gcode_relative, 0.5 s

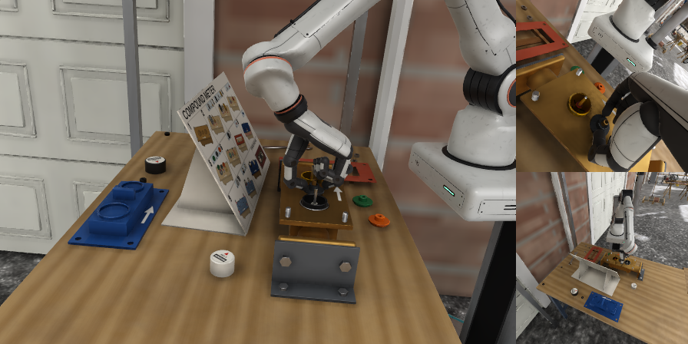R 494 101 102, 3 -1 -100, -100 -10 -3, 17, tips 24 40 155, 24 94 156, 9 63 98, -14 58 87, -32 58 77. Base. Camera 742 941 516, -13 -91 -40, -99 12 6

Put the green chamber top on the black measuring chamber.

G91 G1 X0.9 Y-0.1 Z16.1 A0.0 B0.0 C0.0 S16.6
M100 (index) 0.2 -2.0 0.1
M100 (middle) -0.2 -1.2 6.2
M100 (ring) 0.1 -0.2 4.6
M100 (little) 0.4 -1.4 6.9
